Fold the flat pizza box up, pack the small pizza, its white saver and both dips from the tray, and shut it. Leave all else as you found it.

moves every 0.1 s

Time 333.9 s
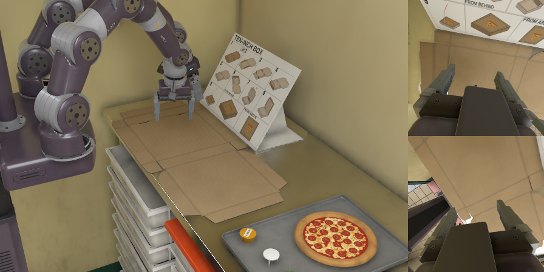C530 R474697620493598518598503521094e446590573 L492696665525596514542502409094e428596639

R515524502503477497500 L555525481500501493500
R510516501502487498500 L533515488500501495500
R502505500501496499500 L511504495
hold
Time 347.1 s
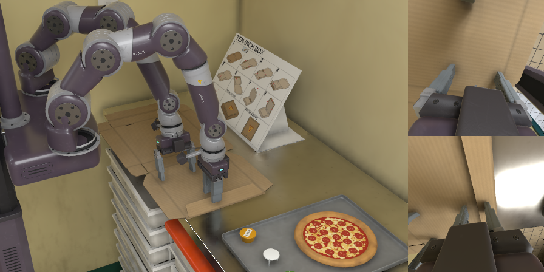C530 R503725556500600500545500411040e476604551 L478726585510598482411501455094e436612606

R504485490
R506489488
R507494486
R507495485500500500505
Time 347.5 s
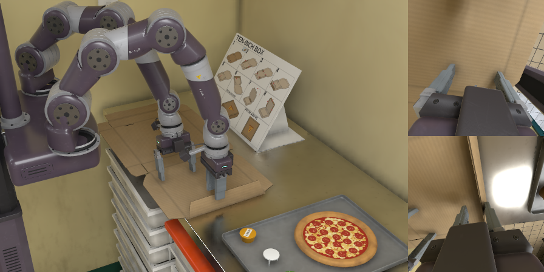C530 R505721551500600501545501411039e475601547 L478726585510598482411501455094e436612606

R506485487
R505475493499499499511
R506478505499494500500
R508487516500489501517
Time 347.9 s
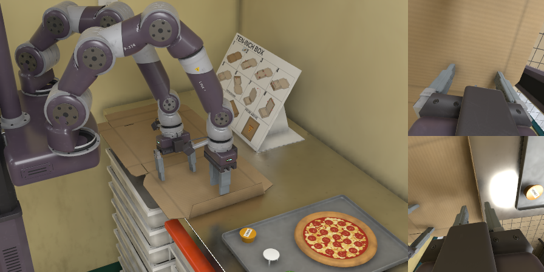C530 R508713548500600500548500412039e472596545 L478726585510598482411501455094e436613606

R508494519500486501500
R508498518500484501507
R507500518500482501500
R507500517501482500505
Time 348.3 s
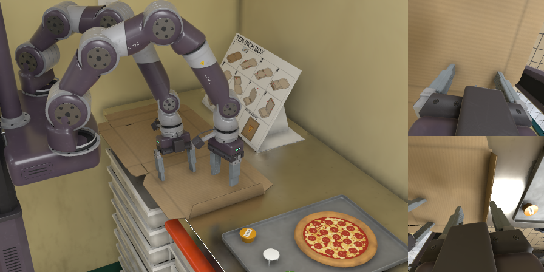C530 R512711557498600499568501427063e473597550 L478726585510598482411501455094e436612606

R507500517501483500500
R507499517500483500506
R508499517500482500500
R507500517501482501506
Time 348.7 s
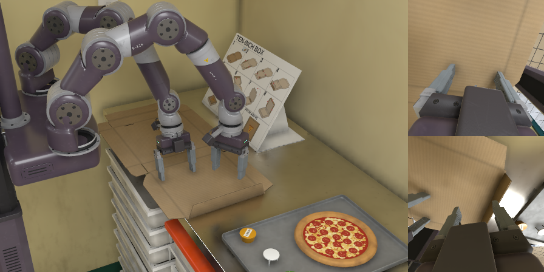C530 R515711565498600499586501448074e474599555 L478726585510598482411501455094e436612606

R507500517501483501500
R507500517500483500506
R507500517500483500500
R507499517501483501506
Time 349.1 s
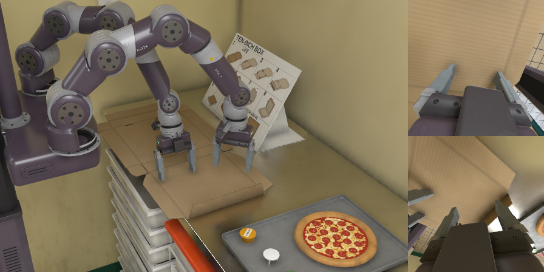C530 R518711572497600499596502473086e476602559 L478726585510598482411501455094e436612606

R508499517501483501500
R507500517501483500500
R507500517501483500500
R507499517501483500500
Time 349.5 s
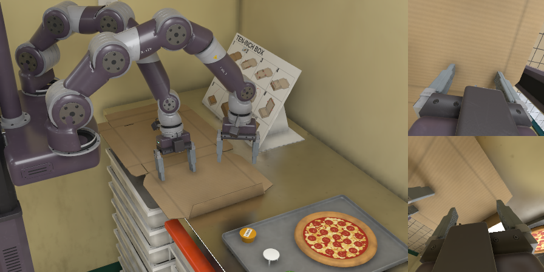C530 R521711579496600499600504496092e477606563 L478726585510598482411501455094e436612606

R507500517500483500500
R507500517500482501500
R507501517501482501500
R507503517501483500500
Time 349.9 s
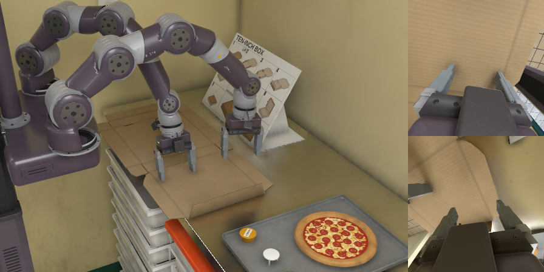C530 R524711587495600498597505524092e479610568 L478726585510598482411501455094e436612606

R507508516501485500500
R506515514501487500500
R504522509501493500500
R501527503
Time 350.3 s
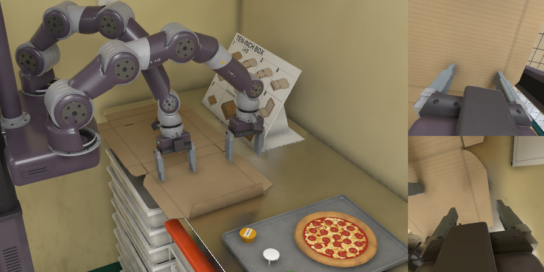C530 R527718594495600498589506544092e481618572 L478726585510598482411501455094e436612606

R500526499
R500521499500500499500
R500516499
R499511499
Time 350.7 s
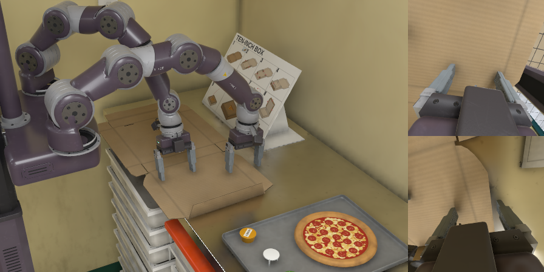C530 R527727594495600497589505545092e483625573 L478726585510598482411501455094e436612606

R499506499
hold
hold
R494502498500499501500
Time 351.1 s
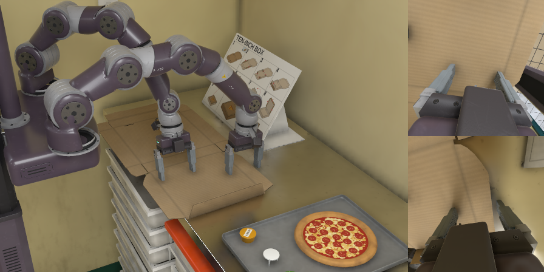C530 R527728594497600498589504545091e483626573 L478726585510598482411501455094e436613606

R489501496
R487502495499499502500
R487502494
R488503495499499503500
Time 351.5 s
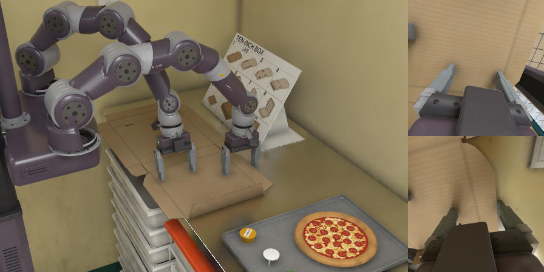C530 R525728593497600499589503546094e482622572 L478726585510598482411501455094e436612606

R487502494498500504500
R487501495
R488499496
R490497497
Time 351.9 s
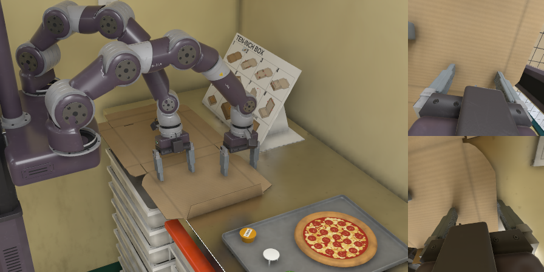C530 R524728593497600498589503545094e481621572 L477726585509598483410501456094e436612605

R490496497
R489494497
R489493497
R488492496
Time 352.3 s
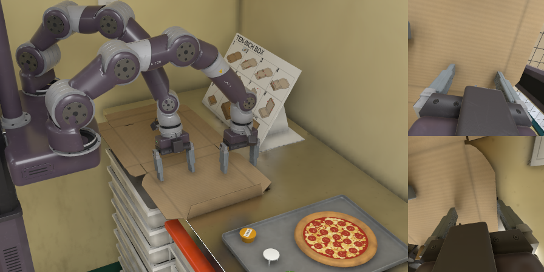C530 R523725592497600498589504545094e480619572 L477726585509598483410501455094e436612605

R488492496
R497498501499499503500
R507506506500499502500
R509512506
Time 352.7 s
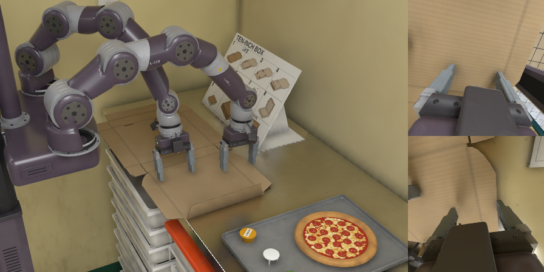C530 R524724593496600498589505546092e481620572 L477726585510598482410501455094e436612606

R504515502
R495510497
R489502494
R489494494
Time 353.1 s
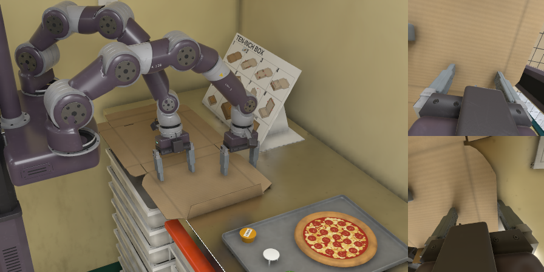C530 R523728593497600499589504546094e481622572 L477726585509598482410501455094e436612606

R488489493
R485488492499500501500
R483488491500500501500
R481491491500500500500
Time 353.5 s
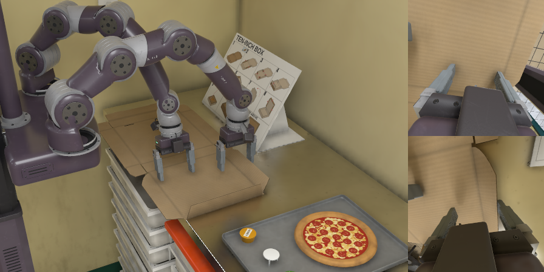C530 R521722591499600500589501546094e478614571 L477726585509598482410501456093e436612605

R482495491500500499481
R485499493
R488502494499500503472
R492504496
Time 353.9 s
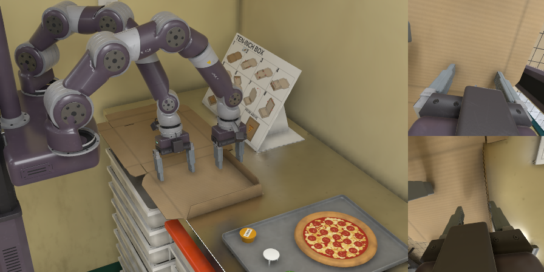C530 R516720589502600501589498546054e475609569 L477726585509598482410501456093e436612606

R492505496499500502481
R493510496
R494514497
R496518498
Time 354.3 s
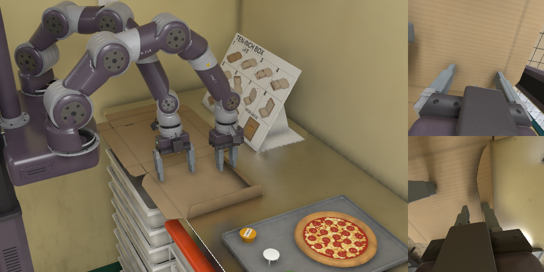C530 R514723588501600501589499546035e476610569 L477726585510598482410501456093e436613606

R497520498
R499514499
hold
R501505500
